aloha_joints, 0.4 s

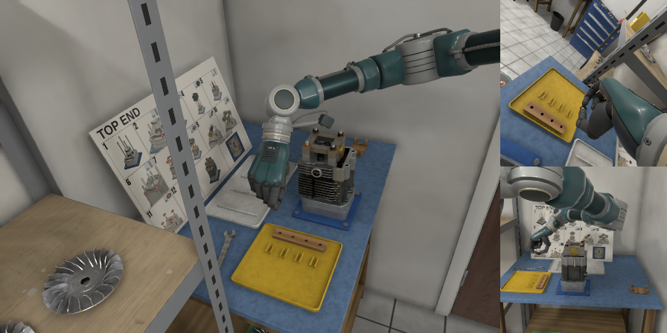R joints 64 35 -76 77 105 -63 -64, 556 -43 930, -1 4 -100, -7 100 4, 2, tips 18 34 106, 19 58 108, 7 44 66, -10 42 59, -21 41 54. Torso joints 785. Base. Camera 307 493 1443, 41 -72 -57, -90 -43 -10
[1.124, 0.605, -1.333, 1.336, 1.834, -1.101, -1.118, 0.02, 0.018, 0.034, 0.106, 0.019, 0.058, 0.108, 0.007, 0.044, 0.066, -0.010, 0.042, 0.059, -0.021, 0.041, 0.054, 0.785, 0.000, 0.000, 0.000]

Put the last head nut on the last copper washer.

[1.224, 0.519, -1.301, 1.103, 1.947, -1.626, -1.698, 0.00, 0.018, 0.036, 0.105, 0.019, 0.055, 0.107, 0.007, 0.044, 0.066, -0.010, 0.041, 0.060, -0.021, 0.041, 0.054, 0.785, 0.000, 0.000, 0.000]
